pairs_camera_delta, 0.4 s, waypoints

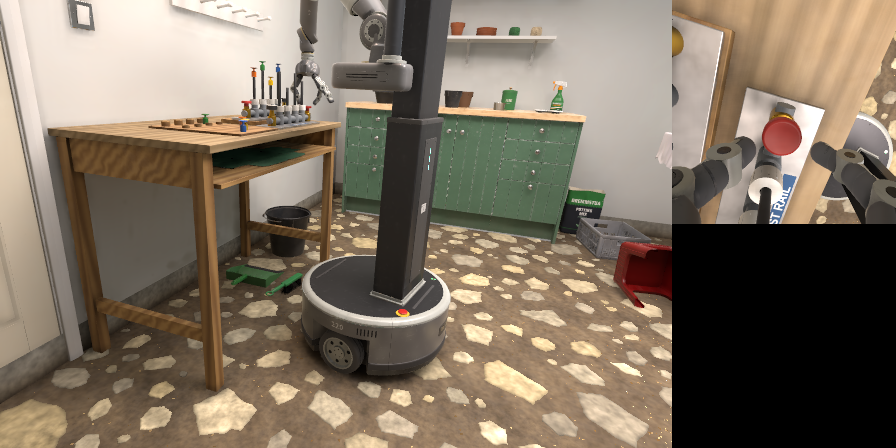R -134 -582 1877, -2 95 32, 99 6 -10, 50, tips 0 -38 176, 30 111 167, 0 35 178, -30 113 166. Base. Camera 999, 5 -95 -32

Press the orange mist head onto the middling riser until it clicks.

position x=-20 y=-11 z=-90 rotation rx=-0.1 ry=-0.1 rz=+0.0 grip=+1 thumb thumb_x=+0 thumb_y=+0 thumb_z=+1 index index_x=+0 index_y=+12 index_z=-10 middle middle_x=+0 middle_y=+1 middle_z=+0 ring ring_x=+0 ring_y=+11 ring_z=-9 | base forward=+0 left=+0 turn_left=+0.0
